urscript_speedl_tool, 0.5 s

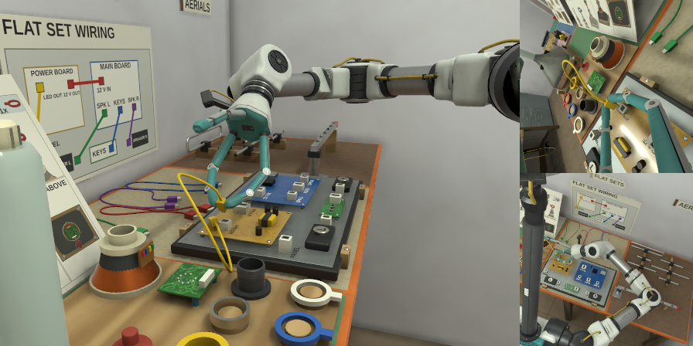R -56 219 591, -24 62 -75, 19 79 59, 94, tips 0 -138 177, 10 4 201, -10 5 201. Base. Camera 1042, 0 29 96, 100 -1 0

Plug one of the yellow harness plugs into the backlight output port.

speedl(in_tool([-0.001, 0.022, 0.017, 0.00, 0.02, 0.06]), a=5)
rq_move(123)
set_thumb([0.000, 0.000, 0.000])
set_index([0.000, 0.000, 0.000])
set_middle([0.000, 0.000, 0.000])
set_base([0.000, 0.000, 0.000])
